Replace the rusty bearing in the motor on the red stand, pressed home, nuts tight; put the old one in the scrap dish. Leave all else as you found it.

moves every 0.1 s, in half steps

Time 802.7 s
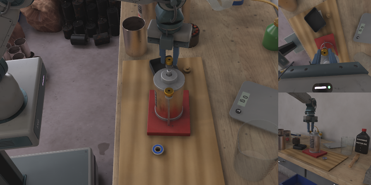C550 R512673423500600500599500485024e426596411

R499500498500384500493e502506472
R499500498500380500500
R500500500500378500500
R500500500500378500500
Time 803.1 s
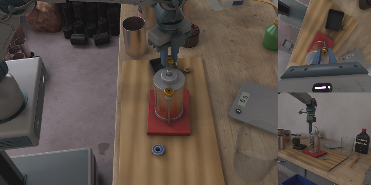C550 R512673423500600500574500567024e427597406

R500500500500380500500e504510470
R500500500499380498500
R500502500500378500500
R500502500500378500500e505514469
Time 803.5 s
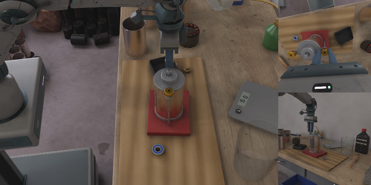C550 R512673423500600500494500600024e428599400

R500502500500380500500
R500502500500380500500
R498502501500378500500e506518465
R498502501500378500500
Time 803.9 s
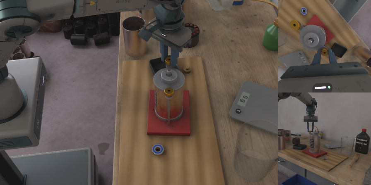C550 R512673423500600500418500557024e430603393

R498502501500378500500
R498502501500380500500
R498502501500380500500e513528465
R498502501500378500500
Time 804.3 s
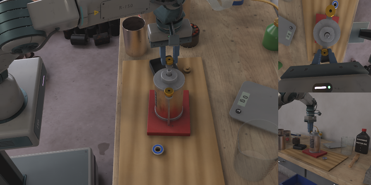C550 R512673423500600500404500472024e432607386

R498502501501378502500
R498502501501380502500
R498502501500380500500e514532471
R498502501500386500500
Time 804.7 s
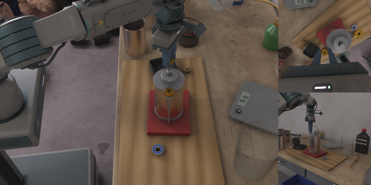C550 R512673423501600500461500408024e434613380

R498502501501428502500
R498502501501474502500
hold
hold
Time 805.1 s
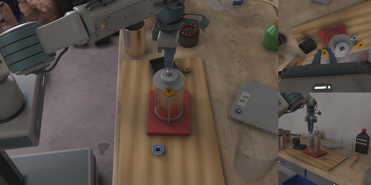C550 R512673423500600500482500402024e435616378

R498502501500512500510
R498502501500530500507
R498502501501566502500
R500500500501600502500e491476519
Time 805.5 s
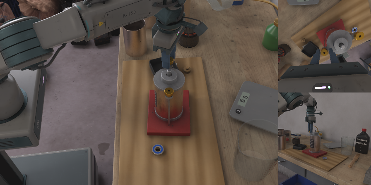C550 R512673423500600500449500414031e434614380

R500500500500618500500
R500500500500622500500
R500498500500622500500e488474529
R501498502500620500500
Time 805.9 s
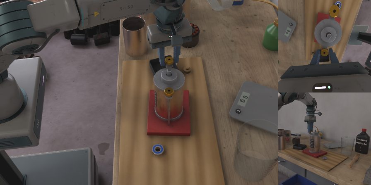C550 R512673423500600501401500486031e432608386

R500500500500620500500
R500498500500620500500e491478532
R500498500498622501500
R500500500500622500500
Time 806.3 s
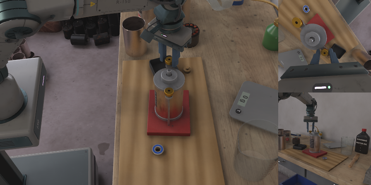C550 R512673423500600500427500569031e430603393

R500500500500620500500e493484527
R500500500500620500500
R501500498500622500500
R500498500500622500500
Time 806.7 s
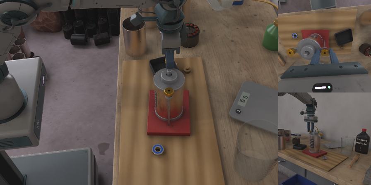C550 R512673423500600500508500600031e428599399

R498498501500620500500e495490526
R500500500500620500500
R500500500500620500500
R500498500500620500500
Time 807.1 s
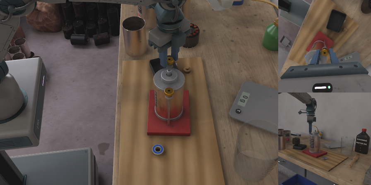C550 R512673423500600500583500556031e427597405

R500500500500622500500e498494521
R500500500500622500500
R500500500500620500500
R500500500500612500500
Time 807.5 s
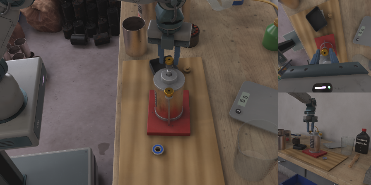C550 R512673423500600500596500471031e427596411

R500500500500572500500
hold
hold
hold
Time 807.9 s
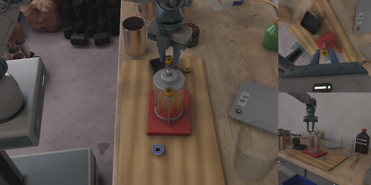C550 R512673423500600500587500452031e426596413

R500500500500488500469
R500500500500470500500
R498500501500434500500
R500500500500400500500e501504475
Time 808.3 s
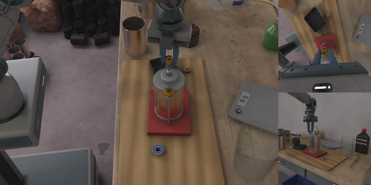C550 R512673423500600500599500484023e426596412

R500500500500382500500
R499500498500378500500
R499500498500380500500
R500500500500380500500e503510468
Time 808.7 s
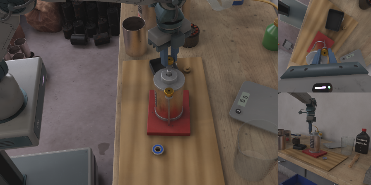C550 R512673423500600500574500567023e427597406

R500500500500378500500
R500500500500378500500
R500500500500380500500
R500500500500380500500
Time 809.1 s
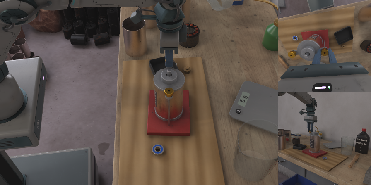C550 R512673423500600500494500600023e428599400

R498502501500378500500e506516465
R498502501500378500500
R498502501500378500500
R498502501500380500500
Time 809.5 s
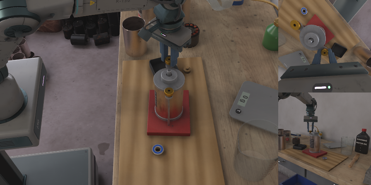C550 R512673423500600500418500557023e429602393

R498502501500380500500e511524466
R498502501500378500500
R498500501500378500500
R498500501500380500500
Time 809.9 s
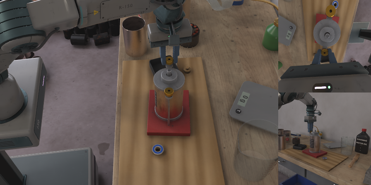C550 R512673423500600500404500472023e431607386

R498498501500380500500e514528469
R498498501500378500500
R498496501500378500500
R498496501500388500500e513530475
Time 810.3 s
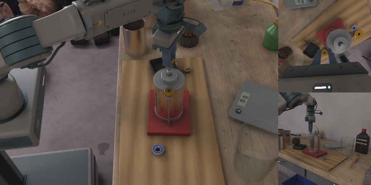C550 R512673423500600500461500408023e434613380

R498496501500428500500
hold
R498498501
hold
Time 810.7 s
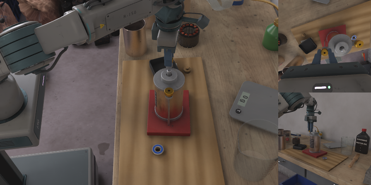C550 R512672423501600500482500402023e435616378

R498496499501502502500
R494476495501512502500
R488458487500528500500
R470462463500558500500
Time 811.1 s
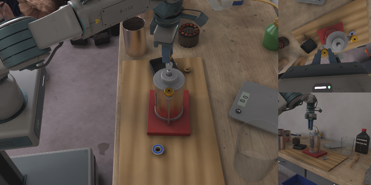C550 R510666421500600500467501406023e433613379

R452480435500586500500
R439502416500600500500e417452473
R433520409500604500500e412454476
R431538410501602502500e416458485
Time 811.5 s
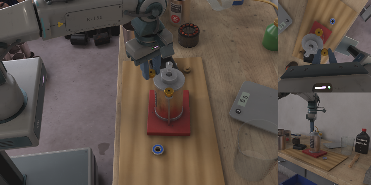C550 R497668403501600500412501453023e416603374

R435552415501600502500e425464495
R442570425501602502500e445472504
R455586438498606501500e467480508
R465600454498608501500
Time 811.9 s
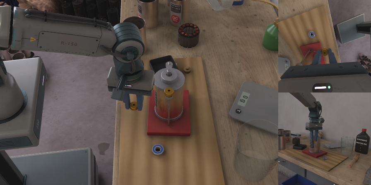C550 R486685388500600500404500527023e404597374

R476610468500608500500
R489614483500602500500
R496606493500590500500
R498582499500564500500
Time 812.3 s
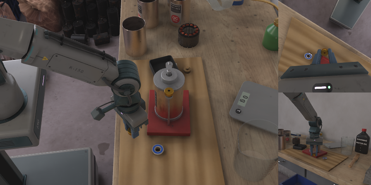C550 R483708385500600501444499583023e410598376

R498556499500538500500e526518496
R500536500498518501500e517514493
R500526500
R501512502
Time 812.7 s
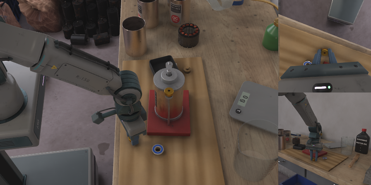C550 R483715385500600500455500589023e415602375

hold
hold
R500502500500498500511
R500500500
R500498500
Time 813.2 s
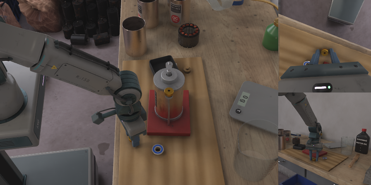C550 R483715384500600500454500589034e415602375

R498492501500502500500
R500476500500514500500
R500458500500532500500
R500440500500566500500
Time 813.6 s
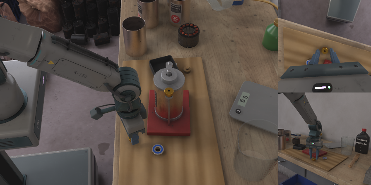C550 R483710384500600500465500594034e413599377

R501430502500596500500
R502428501499610498500
R502432501500614500500e481470547
R506438500502616499500e485478540
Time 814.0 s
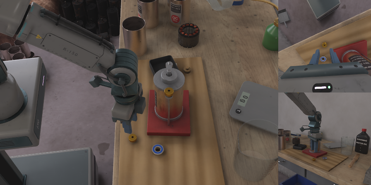C550 R483696385500600500540500592034e408591389

R509442502502616499500e489482539
R510446505500614500500e494486535
R512448507500614500500
R521446506500616500500
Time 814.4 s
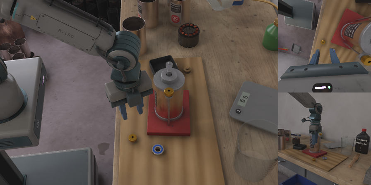C550 R486684386500600500595500530034e406588397

R528444508500616500500
R539446513500616500500
R549452517500616500500
R558466518500614500500e540518507
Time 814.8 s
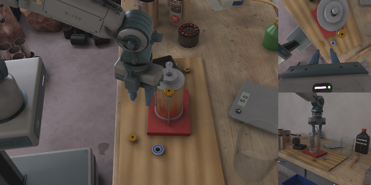C550 R494672388500600500585500447034e410588402

R560478520500614500500
R555486517500616500500
R549488517500608500500
R542490517500574500500
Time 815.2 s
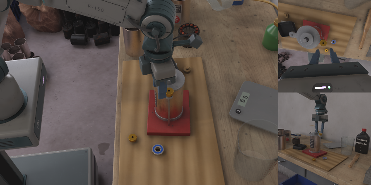C550 R505668392500600500518500402034e420593405

R537490512499538498500
R521494506499516498500
R505498503
R500500500
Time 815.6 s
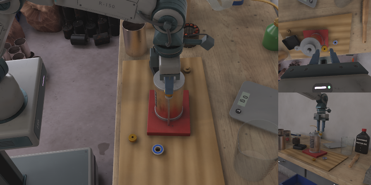C550 R510667394500600500500500400034e424595406

hold
R500502500
R500514500
R500528500
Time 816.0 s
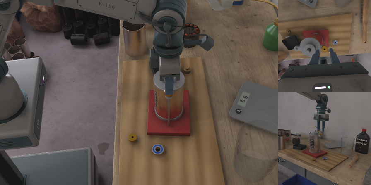C550 R510668394500600500500500400034e424595406

R500534500
R500528500
R500516500
hold
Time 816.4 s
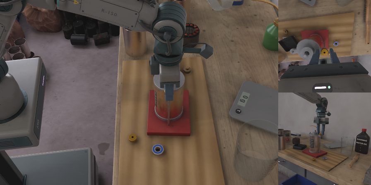C550 R510674394500600500500500400034e425596406

hold
hold
R500500500500488500466
R500500500500470500500
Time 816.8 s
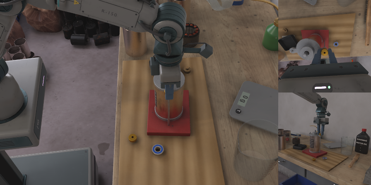C550 R510674394500600500507500400024e425596405

R500500500500434500500
R500500500500400500500
R500500500500384500500
R500500500500380500500e498504471
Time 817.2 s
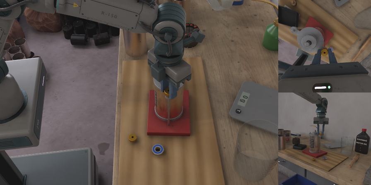C550 R510674394500600500571500430024e425596402

R500500500500380500500
R500500500500380500500
R500500500500380500500
R500500500500380500500e498508471
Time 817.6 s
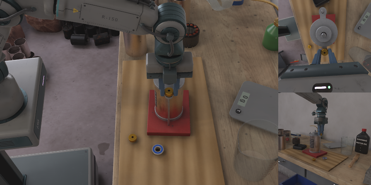C550 R511674394500600500599500511024e424597397

R498500501500380500500
R498500501500380500500
R498500501500380500500e500510471
R498500501500380500500
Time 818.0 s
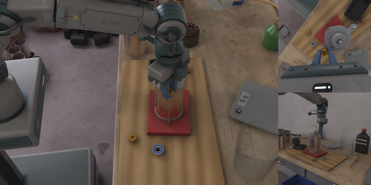C550 R511674394500600500554500584024e424599391

R498500501500380500500
R498500501500380500500e499514469
R498500501500380500500
R498500501500380500500
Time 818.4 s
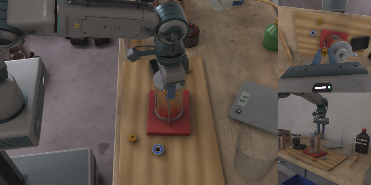C550 R511674394500600500469500595024e424602385

R498500501500380500500e500518466
R498502499500380500500
R498502499500380500500
R498502499500380500500e502524466
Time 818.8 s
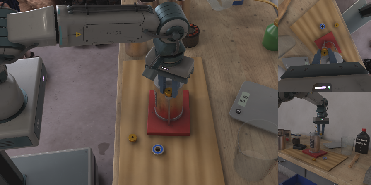C550 R511674394500600500407500535024e424606378

R498502501500380500500
R498502501500380500500
R498502501500380500500e505530467
R498502501500380500500
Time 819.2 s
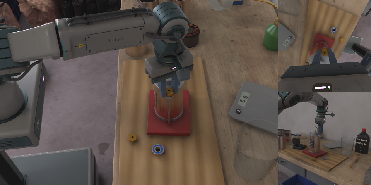C550 R510674394500600500413500450024e425612371

R498502501500380500500
R500502500500388500500
R500502500501430502500e507522481
R500502500501474502500
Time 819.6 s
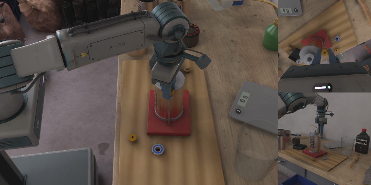C550 R510673394500600500461500408024e426617366

hold
hold
R500502500500512500510
R500502500500530500507
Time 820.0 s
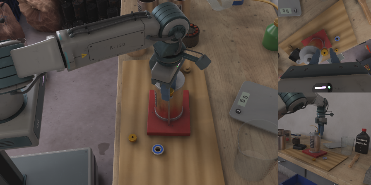C550 R510674394500600500456500410033e426617366

R500500500500566500500
R498498501500600500500e494476523
R498498501500618500500
R501500502500622500500
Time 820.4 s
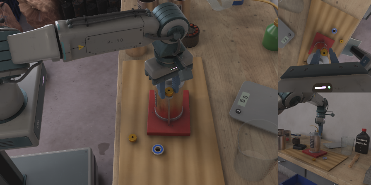C550 R510674394500600500407500463031e425612370

R501500502500622500500e496474528
R500500500500620500500
R499500498500620500500
R500498500500620500500
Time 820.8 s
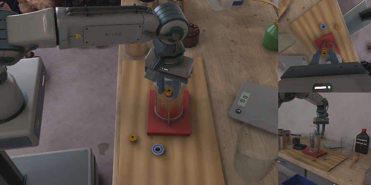C550 R510674394500600500413500549031e424606377

R501498502500620500500e496480530
R500498500500622500500
R499500498500622500500
R500500500500620500500e498484530
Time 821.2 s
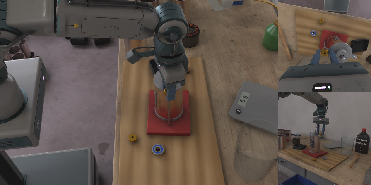C550 R510674394500600500484500599031e424602384

R501500502500620500500
R500500500500622500500
R500498500500622500500e500488527
R500498500500620500500
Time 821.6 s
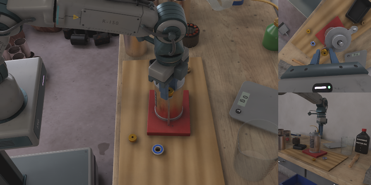C550 R510674394500600500568500574031e424599391

R499500498500620500500
R501500502500620500500
R501500502500620500500e502494522
R500500500500622500500
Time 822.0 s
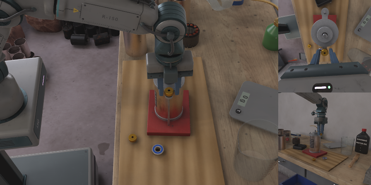C550 R510674394500600500600500494031e424597397

R499500498500622500500
R500500500500612500500
R500498500500570500500
R500500500500526500500
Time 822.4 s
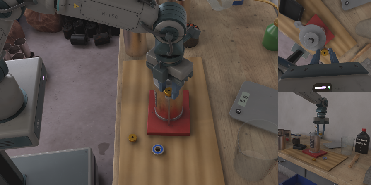C550 R510674394500600500575500434031e425596401

hold
R500500500
R500500500500498500488
R500500500500488500500
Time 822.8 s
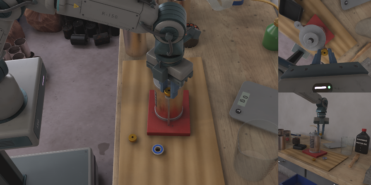C550 R510674394500600500576500435024e425596401

R500500500500472500500e497502488
R500500500500434500500
R500500500500398500493
R500500500500382500504
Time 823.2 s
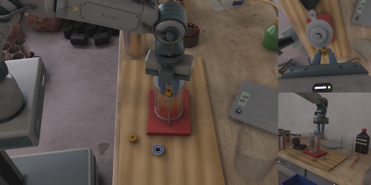C550 R510674394500600500599500485023e424597398

R500500500500380500500e496506472
R500500500500380500500
R500500500500380500500
R500500500500378500500e497510470
